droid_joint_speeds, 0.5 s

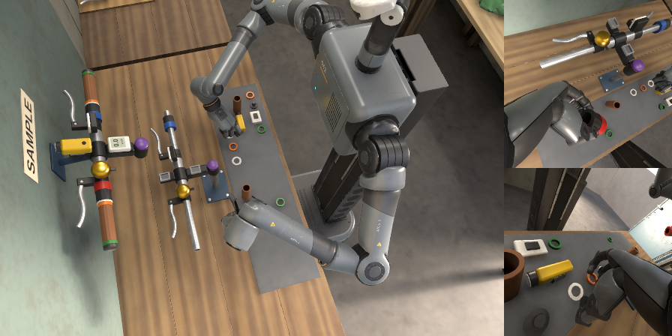R joints 21 61 -48 109 94 -70 -86, 383 -197 895, 0 0 -100, -50 87 0, 28, tips 17 16 107, 27 77 109, 6 44 75, -13 40 66. L joints 10 52 -11 124 80 -98 56, 413 199 1083, -65 -43 -63, -72 9 68, 29, tips 17 -24 123, 26 -69 124, 6 -69 124, -14 -43 56. Torso joints 818. Base. Camera 521 539 2210, -13 -39 -91, -97 25 3

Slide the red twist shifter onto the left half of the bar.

[0.00, 0.00, 0.00, -0.01, 0.00, 0.00, -0.01, 0.71, 0.000, 0.000, 0.000, 0.000, 0.000, 0.000, 0.000, 0.000, 0.000, 0.000, 0.000, 0.000, -0.29, -0.17, 0.56, -0.44, 0.29, 0.33, -0.13, 0.86, 0.000, 0.000, 0.000, 0.000, 0.000, 0.000, 0.000, 0.000, 0.000, 0.000, 0.000, 0.000, 0.000, 0.000, 0.000, 0.000]
